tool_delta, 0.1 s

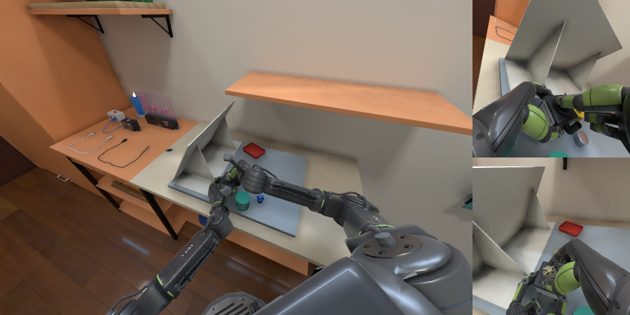R -28 507 450, -58 77 25, 40 0 92, 15, tips 15 24 124, 15 65 125, 7 43 69, -10 40 61, -21 39 55. L -36 552 434, 50 42 75, 83 -1 -55, 60, tips 16 -11 124, 24 -87 125, 6 -86 126, -10 -43 56, -22 -42 51. Base. Head -25 42. Camera 608, 0 67 74, 100 0 0

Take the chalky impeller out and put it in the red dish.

R512501486500500500485t500507499i501493498m500500498r500500498l500500498 L501499500500500500485t505454486i498525496m500524495r500501500l500500500 B500500500
